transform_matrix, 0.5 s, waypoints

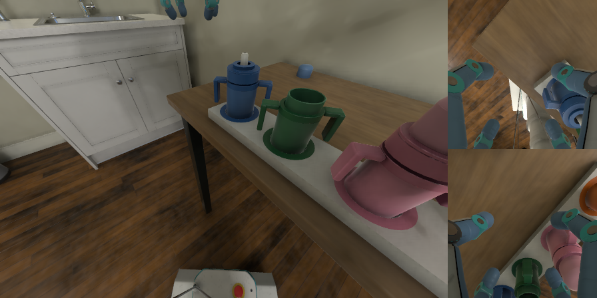R 328 -289 984, -1 0 -100, -52 85 0, 77, tips 0 -45 123, 45 0 123, 0 45 123, -45 0 123. L 550 73 986, 0 0 -100, 65 -76 0, 77, tips 0 46 122, 45 0 123, 0 -45 123, -45 0 123. Base. Camera 158 3 1001, 71 2 -71, 3 -100 0
right matrix: -0.855 -0.519 -0.006 0.328 -0.519 0.855 0.000 -0.289 0.005 0.003 -1.000 0.984; gripper: 0.077; thumb: 0.000 -0.045 0.123; index: 0.045 0.000 0.123; middle: 0.000 0.045 0.123; ring: -0.045 0.000 0.123
left matrix: 0.757 0.654 -0.002 0.550 0.654 -0.757 0.000 0.073 -0.001 -0.001 -1.000 0.986; gripper: 0.077; thumb: 0.000 0.046 0.122; index: 0.045 0.000 0.123; middle: 0.000 -0.045 0.123; ring: -0.045 0.000 0.123
base: 0.000 0.000 0.000

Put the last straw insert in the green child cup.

right matrix: -0.855 -0.518 -0.005 0.328 -0.518 0.855 0.000 -0.289 0.004 0.002 -1.000 0.985; gripper: 0.078; thumb: 0.000 -0.046 0.123
left gripper: 0.078; index: 0.046 0.000 0.123; middle: 0.000 -0.046 0.123; ring: -0.046 0.000 0.123
base: -0.059 0.002 -0.024
